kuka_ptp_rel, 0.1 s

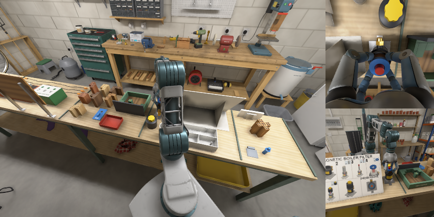R joints 25 1 20 97 0 63 -23, 563 -245 123, 0 0 -100, 100 -5 0, 50, tips 0 -35 158, 34 0 158, 0 34 158, -35 0 158. Torso joints 588. Base. Camera 7 117 712, 59 -40 -71, -56 -83 0

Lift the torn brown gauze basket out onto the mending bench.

GRIP(32.9)
SET_thumb({thumb_x 0.0, thumb_y 4.9, thumb_z -3.0})
SET_index({index_x -8.1, index_y 0.0, index_z -4.1})
SET_middle({middle_x 0.0, middle_y -8.3, middle_z -3.9})
SET_ring({ring_x 8.3, ring_y 0.0, ring_z -4.9})
